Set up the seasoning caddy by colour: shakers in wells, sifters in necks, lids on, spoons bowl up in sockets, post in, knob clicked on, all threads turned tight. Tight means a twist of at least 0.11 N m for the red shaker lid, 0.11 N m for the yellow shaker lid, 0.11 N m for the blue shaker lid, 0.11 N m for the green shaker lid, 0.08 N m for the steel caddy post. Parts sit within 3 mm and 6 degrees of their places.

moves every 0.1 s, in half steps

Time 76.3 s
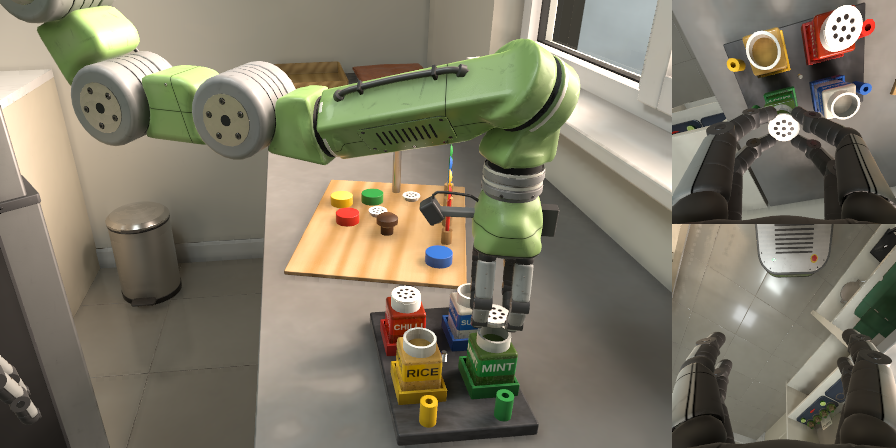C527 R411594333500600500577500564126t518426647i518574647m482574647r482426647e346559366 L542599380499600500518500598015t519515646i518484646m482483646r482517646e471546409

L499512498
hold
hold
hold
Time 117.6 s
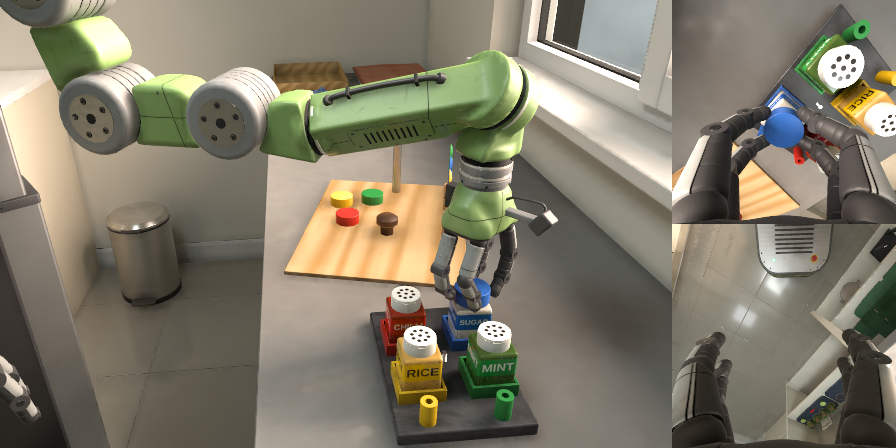C527 R410594333500600500577500564126t518426647i518574647m482574647r482426647e346559366 L540604401500600500421500439027t519521646i518478647m482478647r482522646e466550420

L498498501500608500500
L498498501500608500500e504522499
L498498501500608500500
L498498501500608500500
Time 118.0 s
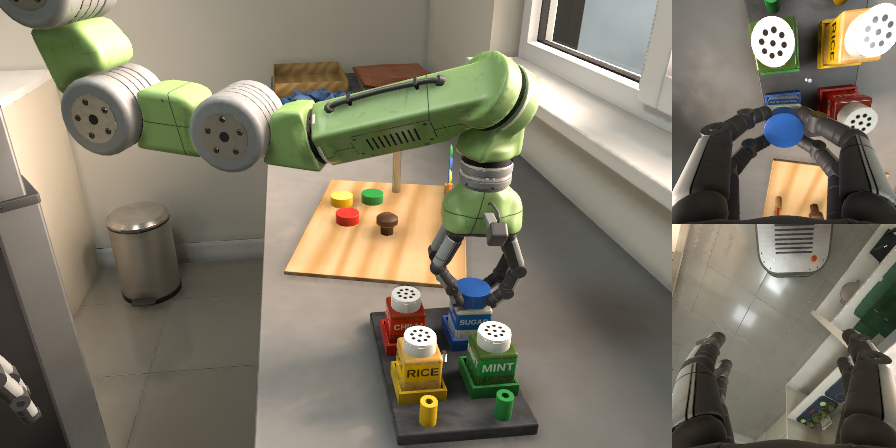C527 R411594333500600500577500564126t518426647i518574647m482574647r482426647e346559366 L540604401500600500401500515027t519521646i518478646m482478646r482523646e466554420

L498498499500610500500
L498498499500610500500
L498498501500608500500
L498498501500608500500
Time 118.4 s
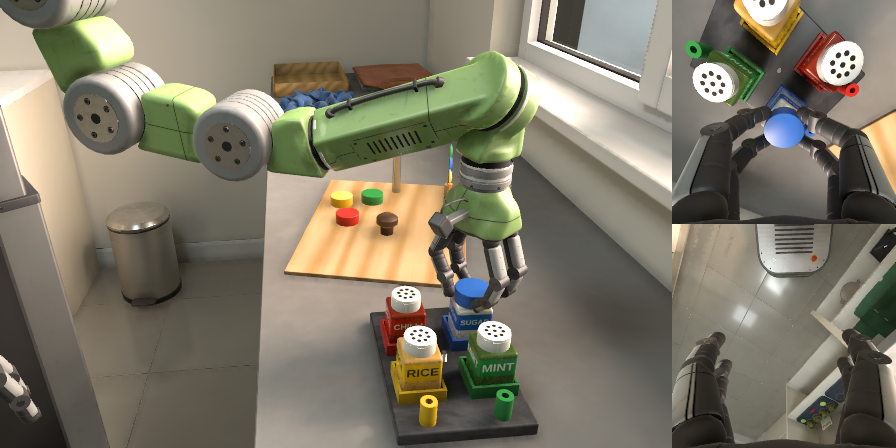C527 R410594333500600500577500564126t518426647i518574647m482574647r482426647e346559366 L540604401500600501443499582027t519521646i518478646m482478646r482523646e467557419

Re502498499 L498498501500608500500e504522499
L498498501498608501500
L498498501498608501500
L496498499499608498500
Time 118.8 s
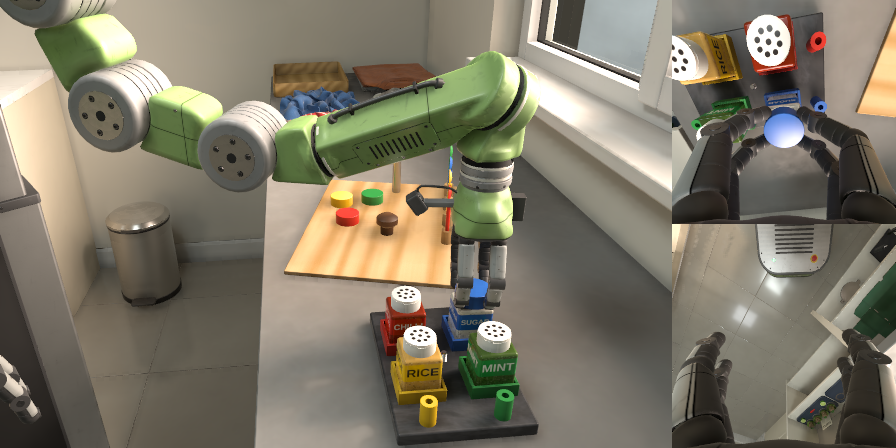C527 R410594333500600500577500564126t518426647i518574647m482574647r482426647e346559366 L540604401500600500520500598027t519521646i518478646m482478646r482523646e468560419

L496498499499608498500
L498498499500608500500
L498498501500610500500
L498498499500604500500
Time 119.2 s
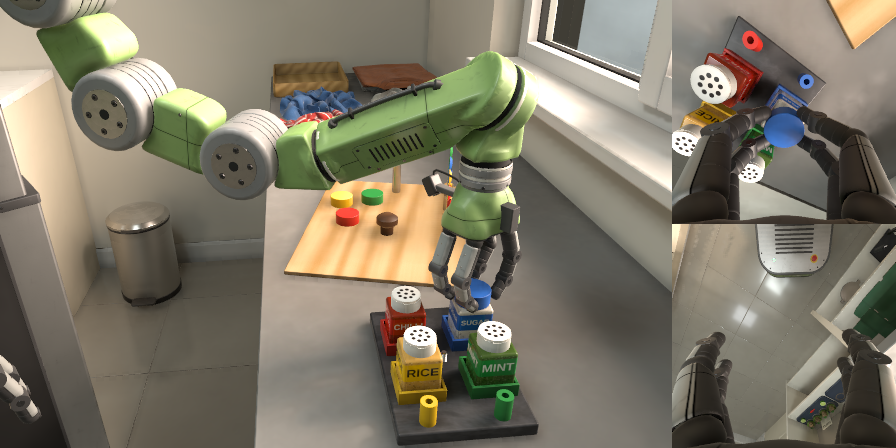C527 R410594333500600500577500564126t518426647i518574647m482574647r482426647e346559366 L540604401500600500585500553027t519521646i518478646m482478646r482523646e468563419

L498498501500584500500
L496498499500564500500
L496498501500554500500
L498498499500552500500
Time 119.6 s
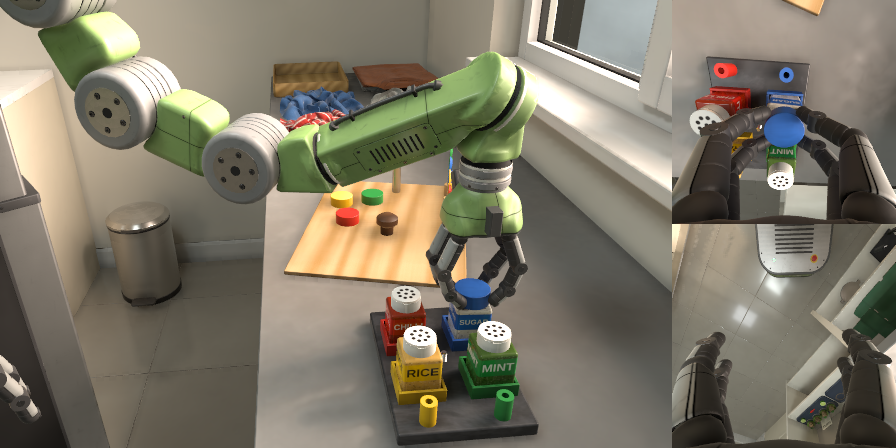C527 R410594333500600500577500564126t518426647i518574647m482574647r482426647e346559366 L540605401500600500600500507026t520520646i518478646m482479646r482522646e469564419

L498498499500554500500
L498498501500554500500
L498498501499554498500t498497499i500508498m500503499
L498496501499554498500
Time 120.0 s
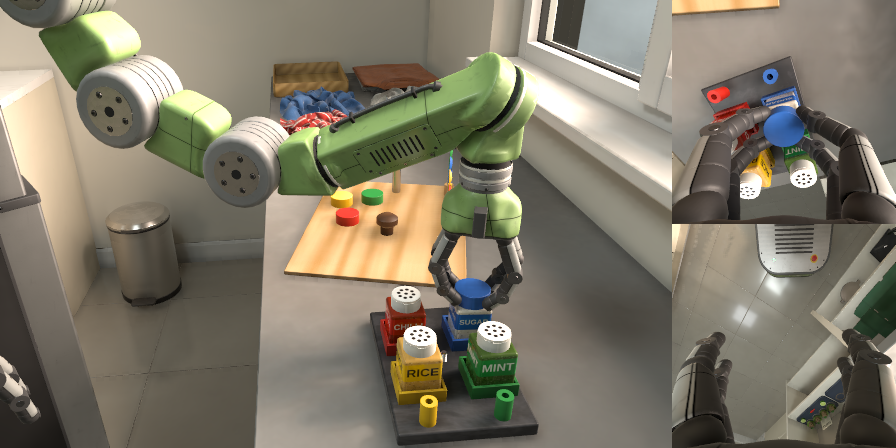C527 R410594333500600500577500564126t518426647i518574647m482574647r482426647e346559366 L540605401500600500595500469026t520520646i518477646m482480646r482521646e469566419

L498496501500556500500
L498498501500552500500
L498498501500482500500
Li501509498m501501500r501496499
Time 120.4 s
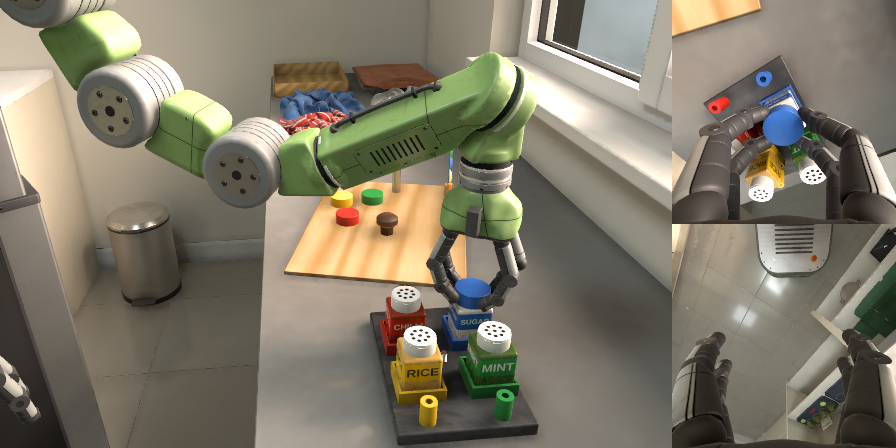C527 R410594333500600500577500564126t518426647i518574647m482574647r482426647e346559366 L540605400500600500592500462030t519522646i518476647m482480646r482519646e469566419

Li501509497m501502500r501498499
hold
hold
Lt500497499i500505499m500501500r500499500
L496496501499500498500t500499500i500501500m501500500
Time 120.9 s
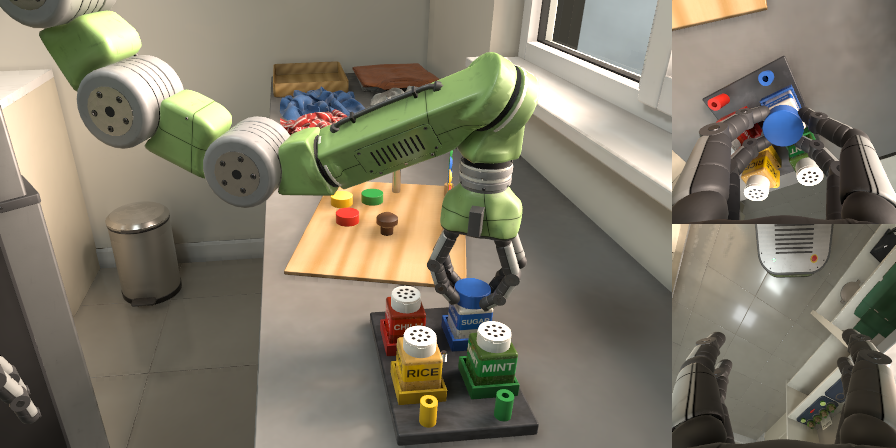C527 R410594333500600500577500564126t518426647i518574647m482574647r482426647e346559366 L540605400500600500593500462030t518523647i518476647m482480646r482520646e469566419

Lt500501500i500499500m500499500r500501500
hold
L498490501t500501500i500499500m500499500r500501500
L496482501t500501500i500499500m500498500r500502500
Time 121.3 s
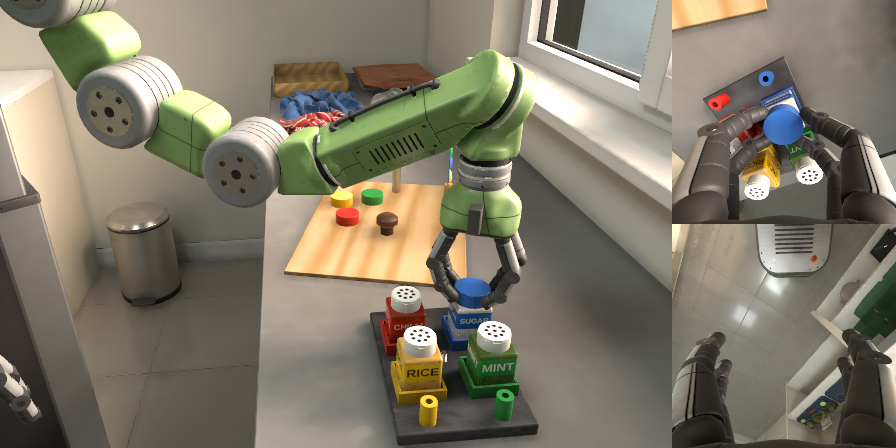C527 R411594333500600500577500564126t518426647i518574647m482574647r482426647e346559366 L540604401501600500593499462034t518525647i518474647m482478646r482521646e469566419

L492472510t500505500i500495500m500493500r500506500
L486466526500496500500t500503499i500498499m500495500r500505500
L473466559500478500500t500505499i500495499m500493500r500508500
L460472590500458500500t500503500i500497500r500506501
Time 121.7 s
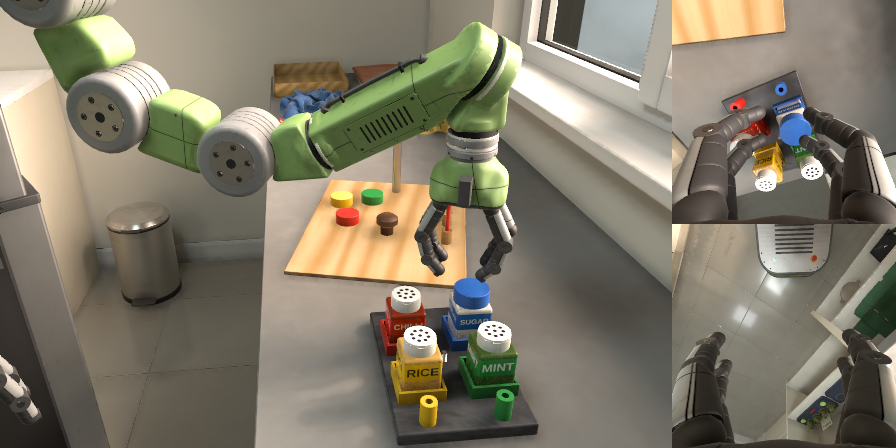C527 R411594333500600500577500564126t518426647i518574647m482574647r482426647e346559366 L537597410501600500596499473043t518529646i518470646m482471646r482528646e466563422

L451482609501438502500i500498500
L449490617501424502500
L449496617501416502500
L450498615501412502500
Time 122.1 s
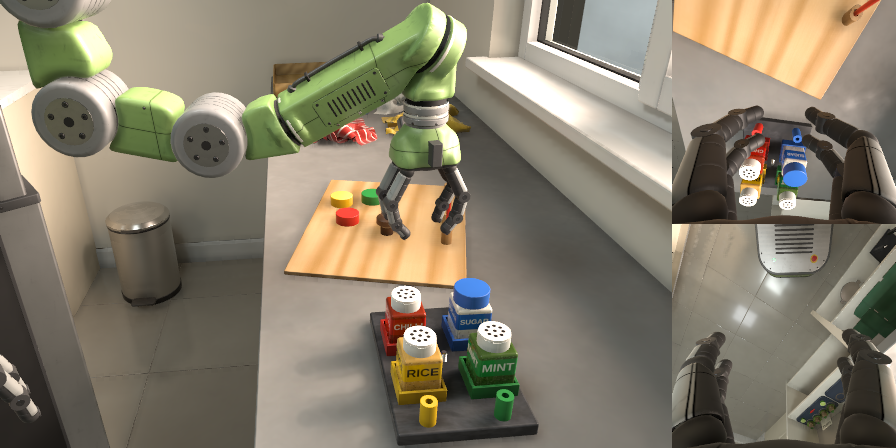C527 R410594333500600500577500564126t518426647i518574647m482574647r482426647e346559366 L526595434501600500596499529045t518531647i518469647m482469646r482531647e455561433

L453500610501412502500
L455502608502412501500
L453506608502412501500
L451510611501412502500
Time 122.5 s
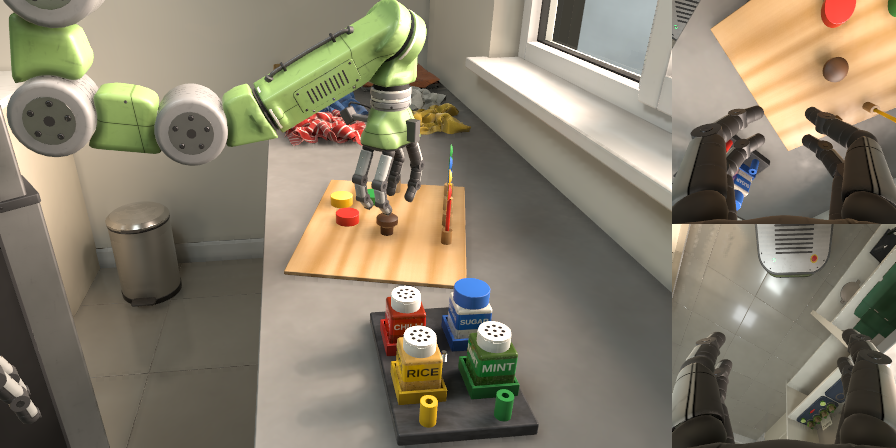C527 R410594333500600500577500564126t518426647i518574647m482574647r482426647e346559366 L516596458500600500557500582045t518531647i518469647m482469646r482531647e446559440

L452514613500414500500
L450518615502416499500
L450524613502426501500
L454528606502438501500
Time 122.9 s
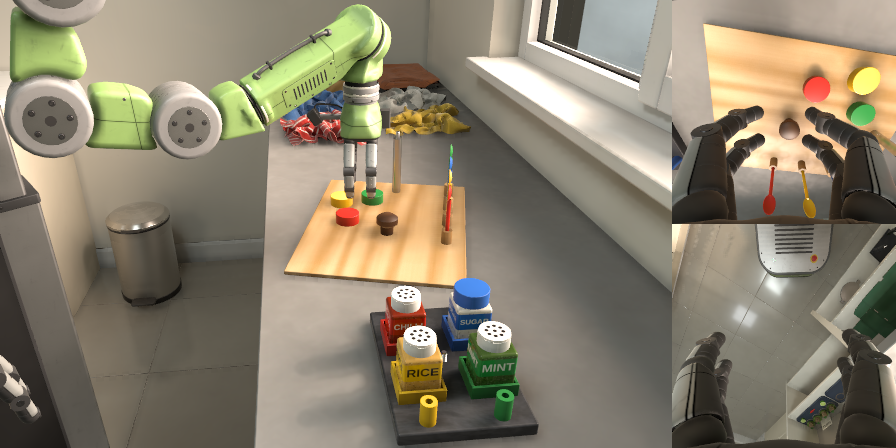C527 R410594333500600500577500564126t518426647i518574647m482574647r482426647e346559366 L506601482500600500502500600045t518531647i518469647m482469646r482531647e441560447

L462532587502460499500
L470532566502480499500
L481530538
L492524515
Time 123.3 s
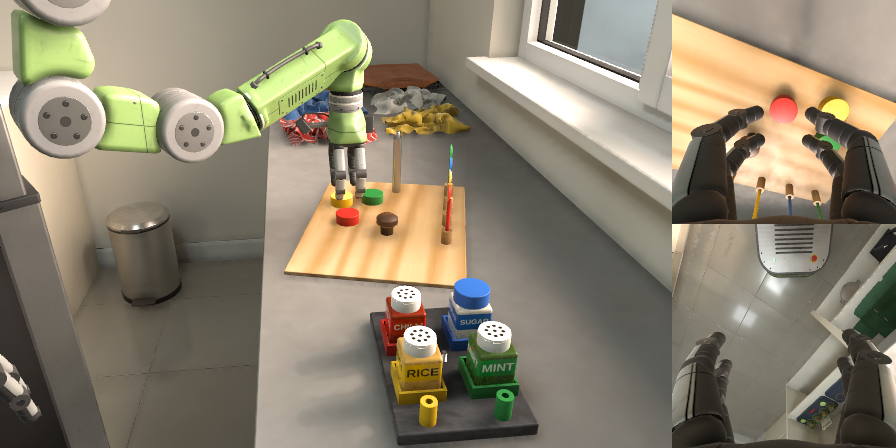C527 R410594333500600500577500564126t518426647i518574647m482574647r482426647e346559366 L501608495500600500487500599045t518531647i518469647m482469646r482531647e440563452

L496514501
Le497476497
hold
Le499476498
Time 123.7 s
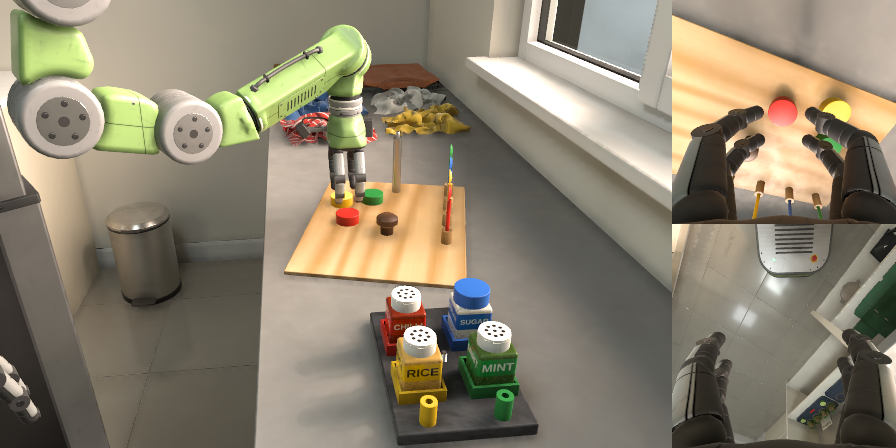C527 R410594333500600500577500564126t518426647i518574647m482574647r482426647e346559366 L501609495500600501488499599045t518531647i518469647m482469646r482531647e439564451

hold
Le500478500
L498502501
L498518499
L499536498498500499500
L499544498
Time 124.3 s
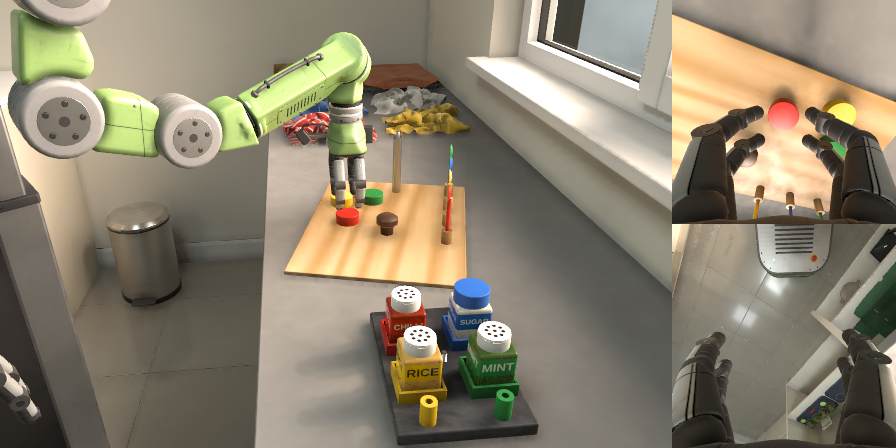C527 R410594333500600500577500564126t518426647i518574647m482574647r482426647e346559366 L501614494500600500488500599045t518531647i518469647m482469646r482531647e439566451

L500544500t500497500i500503500m500502500r500497500
L498534501t500495500i500505500m500505500r500495500
L498522501t500495500r500495500
Lt500495500i500505500m500504500r500495500
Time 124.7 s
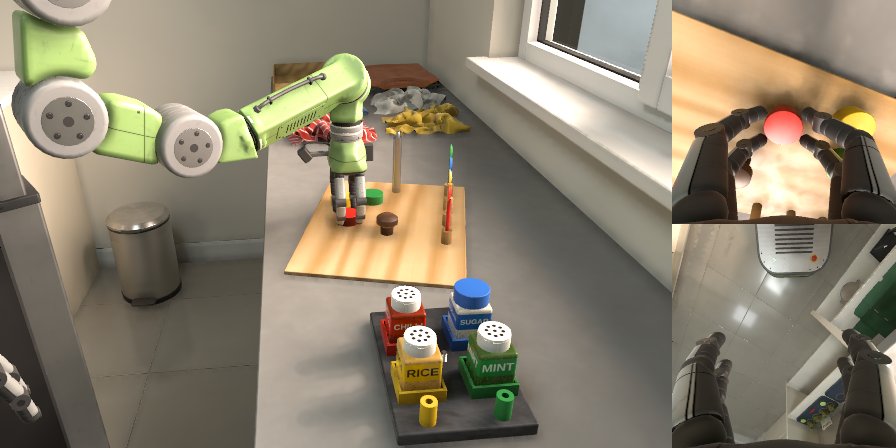C527 R411594333500600500577500564126t518426647i518574647m482574647r482426647e346559366 L501622495500600500488500599037t518526647i518473647m482473646r482527647e439569451

L498500499t500495500i500505500m500504500r500495500
Lt500495500i500505500m500504500r500495500
Lt500495500i500505500m500504500r500495500
Lt500501500i500500499m500499500r500498500
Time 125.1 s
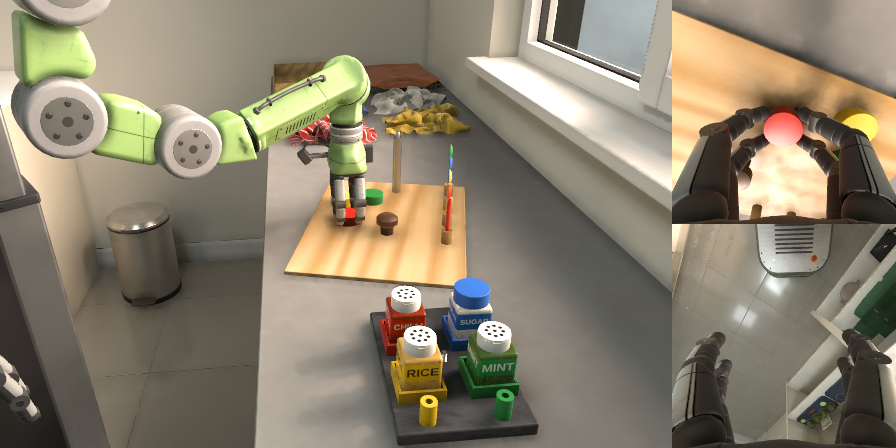C527 R410594333500600500577500564126t518426647i518574647m482574647r482426647e346559366 L501622494500600500488500599029t518522647i518477647m482476647r482522647e438569451

Lt500493498i500510497m500510498r500490497
L499498498t500486494i500520492m500520493r500481492
L502486483t500481492i500527489m500527489r500474488
L505474464t500488496i500518494m500518494r500483494
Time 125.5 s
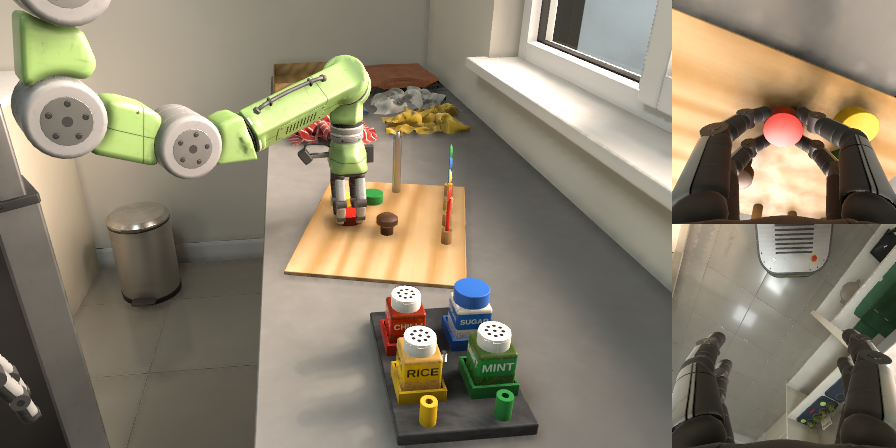C527 R410594333500600500577500564126t518426647i518574647m482574647r482426647e346559366 L502621493500600500488500599025t519520646i518479646m482478646r482520646e438569450

L508466431i500518494
L514464405501494502500t499488495i500519493m500519493r500482493
L516466400501468502500t499486495i500520493m500520493r500480493
L514470407500440500500t499485494i500523491m500523491r500478491
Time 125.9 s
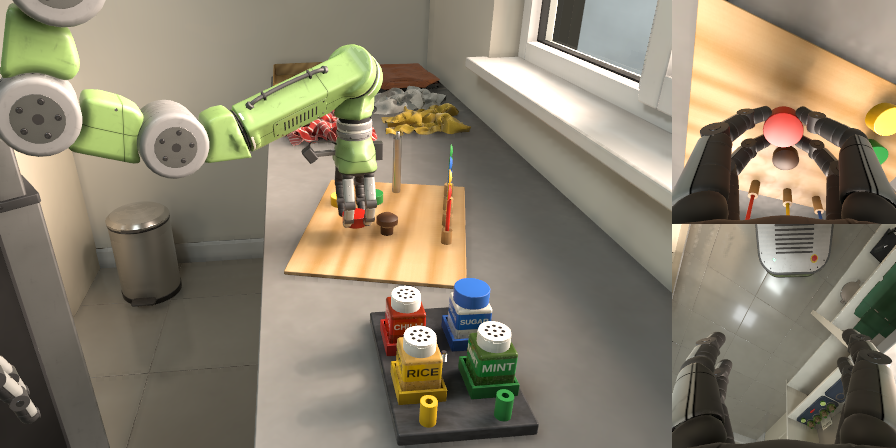C527 R410594333500600500577500564126t518426647i518574647m482574647r482426647e346559366 L505614475500600501478499598025t519520646i518479646m482478646r482520646e436565444

L513476418498422499500t500483494i500525490m500525490r500475490
L512478428498414499500t500483493e497482482
L510480437498410501500e502492485
L509482442498410501500e503496487
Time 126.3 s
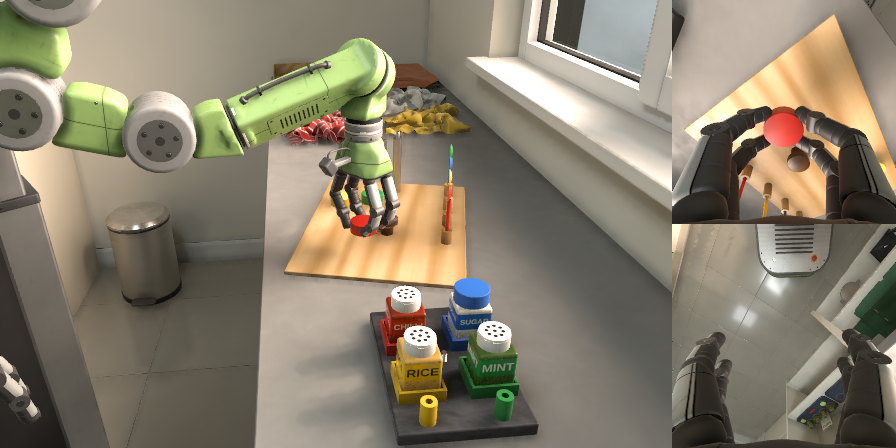C527 R410594333500600500577500564126t518426647i518574647m482574647r482426647e346559366 L508609459500600501426499567023t520519645i518479646m482478646r482520646e435561439

L510482444498410499500e503496489
L508482444500410500500e505496488
L508482444500410500500e507496488
L508484444498410499500t498486494m500525489r500475489e507496488
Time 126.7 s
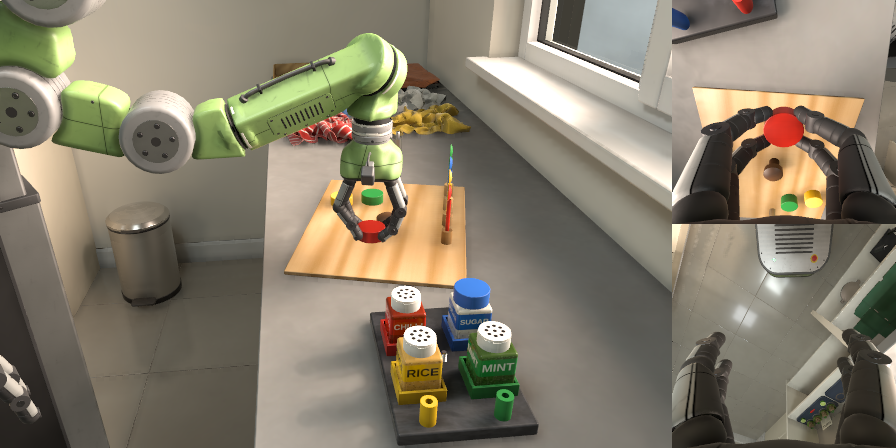C527 R410594333500600500577500564126t518426647i518574647m482574647r482426647e346559366 L510606447500600501400500506022t520518645i518480646m482478646r482520646e436561436

L508484444498410499500e507496488
L508482444500410500500e509494487
L507482440500410500500e511492487
L508480438498410501500e512492484
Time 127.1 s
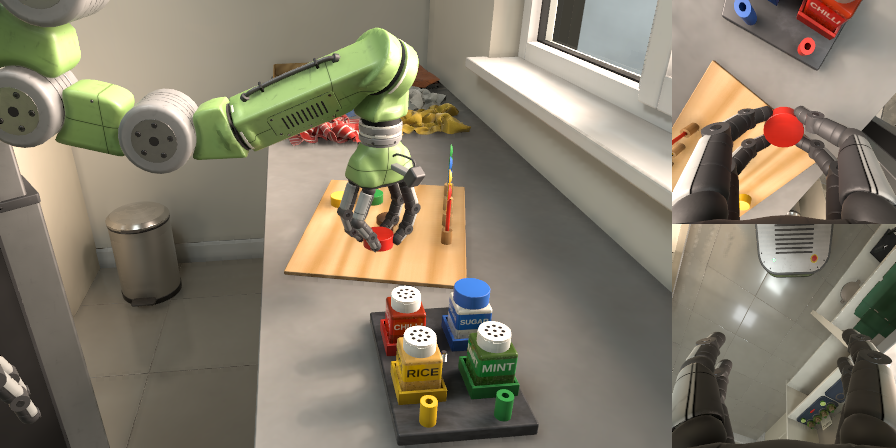C527 R410594333500600500577500564126t518426647i518574647m482574647r482426647e346559366 L512602434500600501418500443022t520518645i518480646m482478646r482520646e438559433

L510478429498410499500e518490481
L513478418500416500500
L516476405500444500500
L516474398499476498500
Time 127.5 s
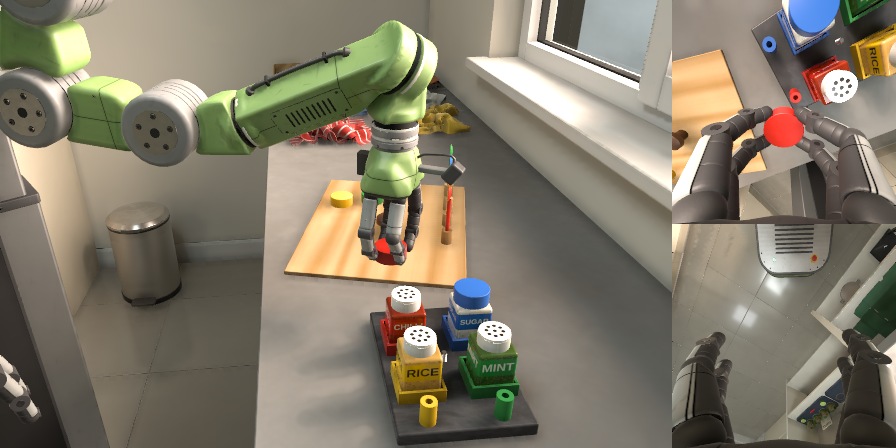C527 R410594333500600500577500564126t518426647i518574647m482574647r482426647e346559366 L516598416499600501461500408022t520518645i518480646m482478646r482520646e443554428

L514482407
L511492425e526496472
L506506453
L501514479t498486495i501524490m501525489r501475489
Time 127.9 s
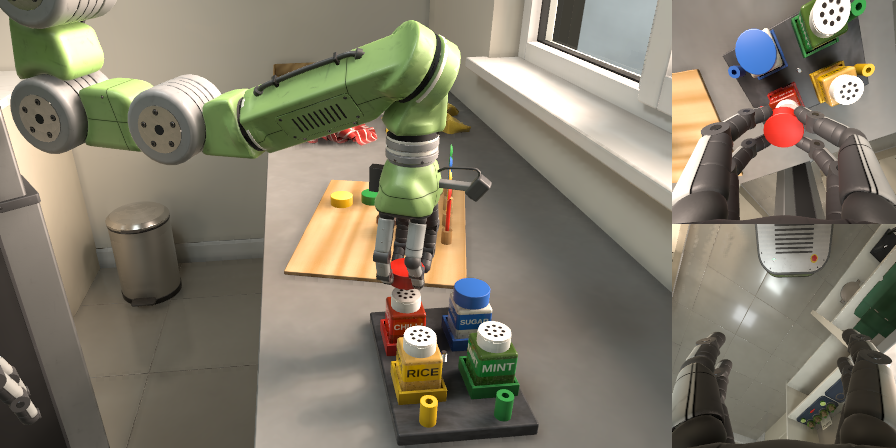C527 R410594333500600500577500564126t518426647i518574647m482574647r482426647e346559366 L519597400500600501464501407022t520518645i518480646m482478646r482520646e447553422

L498510494i501524490m501525489r501475489
Li501524490m501525489r501475489
Li501524490m501525489r501475489
Li501523490m501525489r501475489
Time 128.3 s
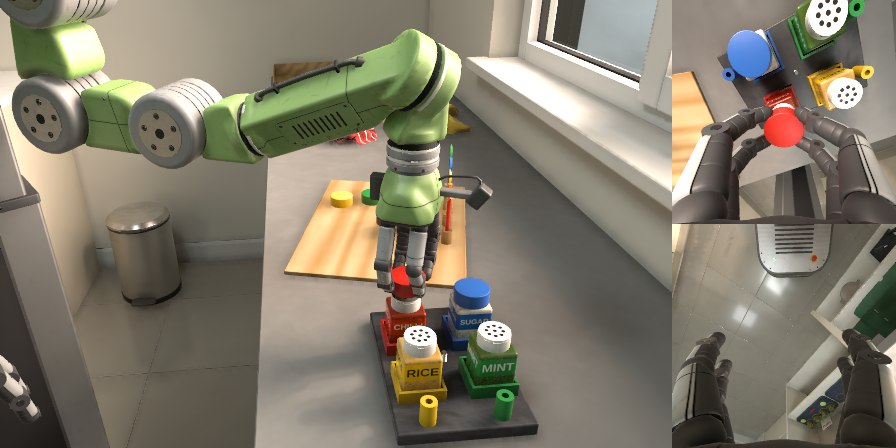C527 R410594333500600500577500564126t518426647i518574647m482574647r482426647e346559366 L519598399500600500464500407022t520518646i518480646m482478646r482520646e447553422

Li502523490m502525489r502475489
L498502501i502523491m502525490r502475489
L498506501i502523491m502525490r502475489
L496508501i502523491m502525490r502474489
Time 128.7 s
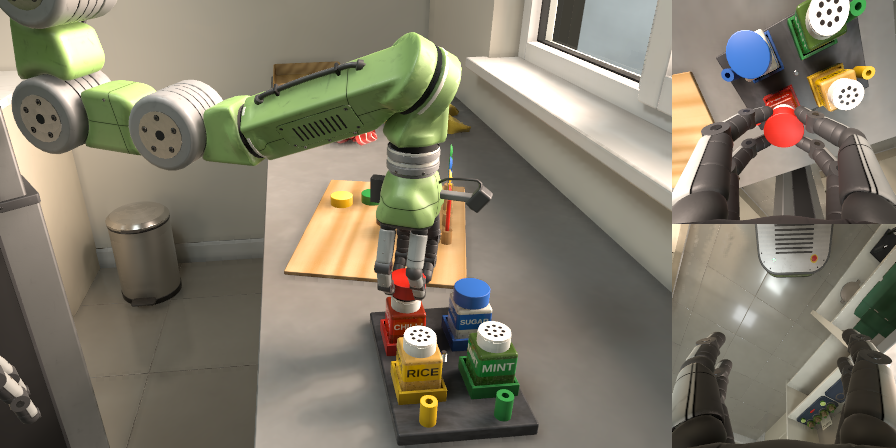C527 R410594333500600500577500564126t518426647i518574647m482574647r482426647e346559366 L519599399500600500463500407022t520518646i518480646m482478646r482520646e447554422

L496510501i502523491m502525490r502474489
L498510501i502523491m502525490r502474489
L498508501i502523491m502525490r502474489
L498508501i502523491m502525490r502474489
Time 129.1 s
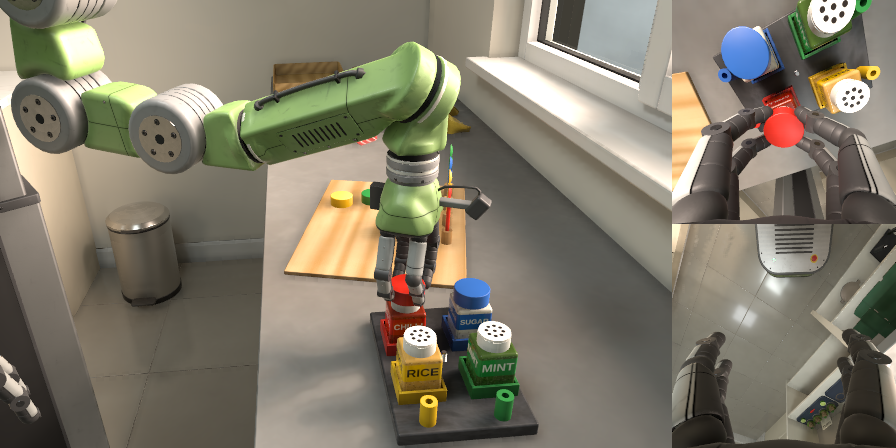C527 R410594333500600500577500564126t518426647i518574647m482574647r482426647e346559366 L519601399500600500464500407022t520518646i518480646m482478646r482520646e447555422

L498508501i502523491m502525490r502474489
L496512501i502523491m502525490r502474489
L496516501i502523491m502525490r502475489
L500494500t498487495i502521492m502523491r502476490
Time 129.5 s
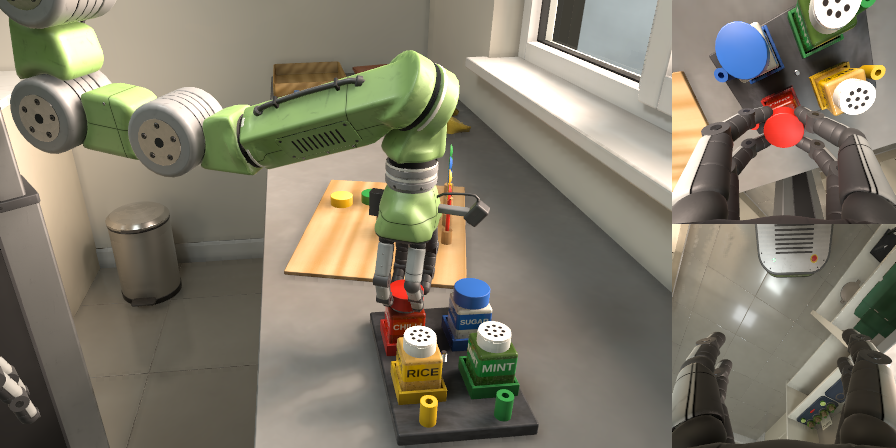C527 R410594333500600500577500564126t518426647i518574647m482574647r482426647e346559366 L519603399500600500463500407022t519518646i518480646m482478646r482520646e447556422

Lt498488496i502520493m502521492r502478491
Li502520493m502521492r502478491
Li502520493m502521492r502478491
Lt498488495i502519493m502521492r502478491
Li502519493m502521492r502478491
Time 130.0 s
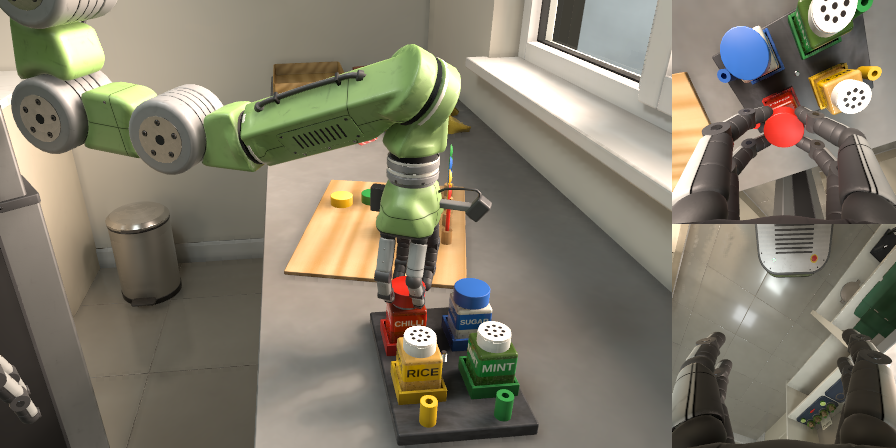C527 R410594333500600500577500564126t518426647i518574647m482574647r482426647e346559366 L519602399500600500464500407022t519519646i518480646m482478646r482521646e447555422

Lt498491496i503516494m503518493r503482493
L496498501i503516494m503518493r503482493
L496502501i503516495m503518494r503482493
L498504501i503515495m503517494r503481493
L498506501i503515495m503517494r503481493
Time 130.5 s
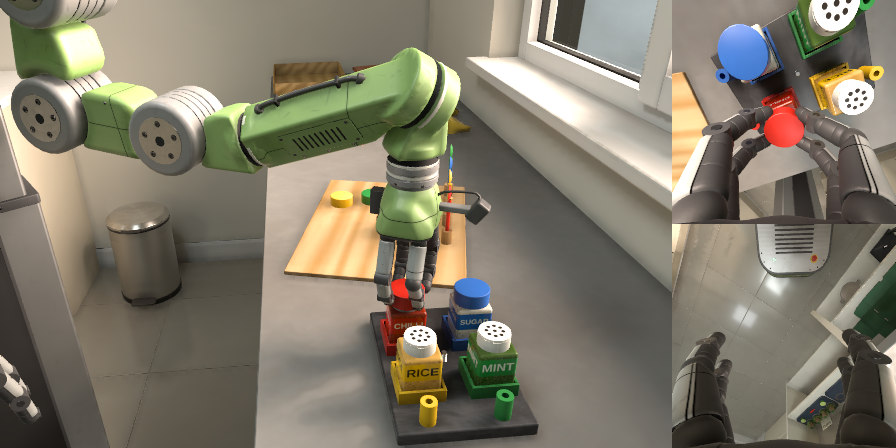C527 R410594333500600500577500564126t518426647i518574647m482574647r482426647e346559366 L519603399500600500463500407023t519519646i518480646m482478646r482521646e447556422

L496504501t498489496i503517494m503519493r503480492
Li503517494m503519493r503480492
Lt498488496i503518493m503520492r503479492
Li503518493m503520492r503479492
Li503518493m503520492r503479492
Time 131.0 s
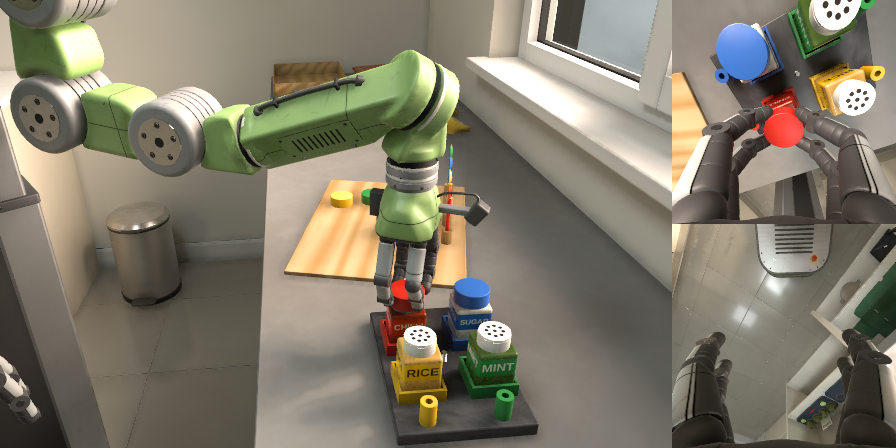C527 R410594333500600500577500564126t518426647i518574647m482574647r482426647e346559366 L519603399500600500463500407023t519519646i518480646m482478646r482521646e447556422

L498500501500520500500t498491497i503514495m503516494r503483494
L498500501500562500500t499494498i503510497m503513496r503486495
L498502501500596500500i503510497m503512496r503487495
L498502501500608500500i503509497m503512496r503487496e508522498
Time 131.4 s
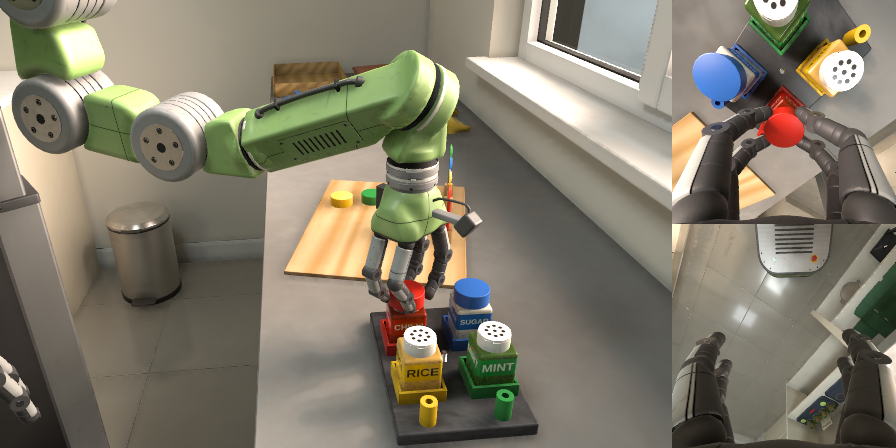C527 R410594333500600500577500564126t518426647i518574647m482574647r482426647e346559366 L519603399500600500423500436023t519519646i518480646m482478646r482521646e447558422

L498502501501608502500t499495499i503508498m503510497r503488497
L498502501501608502500t499496499i503507498m503509497r503489497
L498502501500610500500i503506498m503508498r503490497
L496502501500610500500i503506499m503508498r503490497e502510499
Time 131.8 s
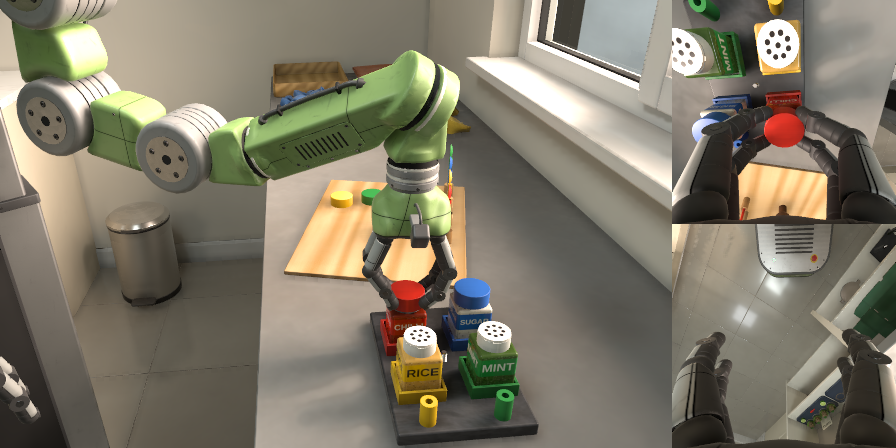C527 R410594333500600500577500564126t518426647i518574647m482574647r482426647e346559366 L519603399500600500401500513024t519520646i518480646m482478646r482522646e448562422

L498502501500610500500t498496499i503505499m503507498r503491498
L498502501500608500500i503505499m503507498r503491498e504502499
L498502501500608500500t499497499i503505499m503507498r503491498e502498499
L499502502500610500500t499497499i503505499m503507498r503491498e502498499
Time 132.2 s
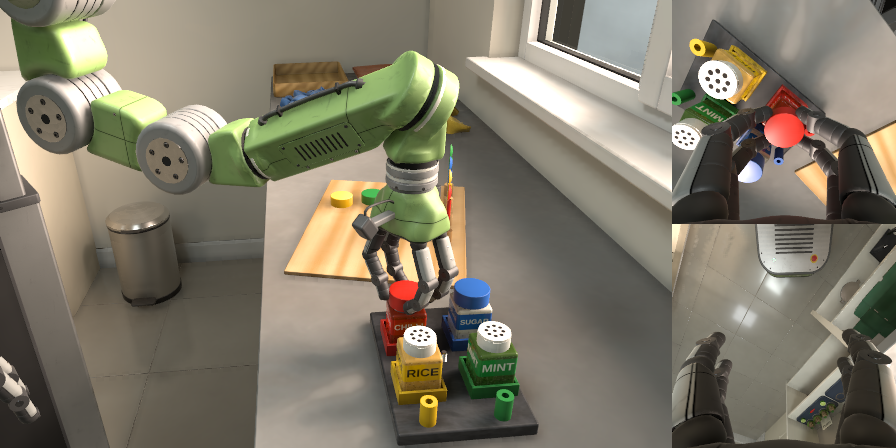C527 R410594333500600500577500564126t518426647i518574647m482574647r482426647e346559366 L519604399500600500441500581024t519520646i518479646m482478646r482522646e448562422

L499502502500610500500i503505499m502507498r503492498
L498502501500608500500i503505498m502507498r503492497e502504499
Re500502500 L500502500500608500500i503505498m502507498r503492497e500496500
L500502500500608500500i503505499m502507498r503492498
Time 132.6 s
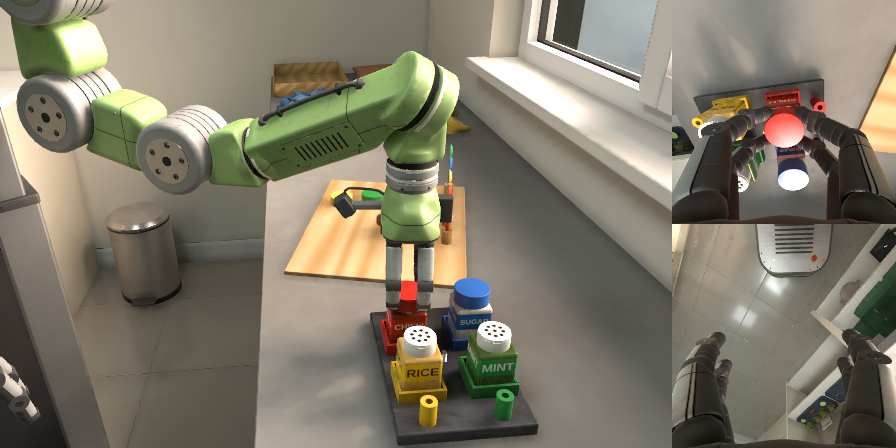C527 R410594333500600500577500564126t518426647i518574647m482574647r482426647e346559366 L519604399500600500518500598024t519520646i518479646m482478646r482522646e448562422

L498502501500608500500i503505499m502507498r503492498
L498502501500610500500i503505499m502507498r503492498
L500502500500610500500i503505499m502507498r503492498
L500502500500608500500i503505499m502507498r503492498
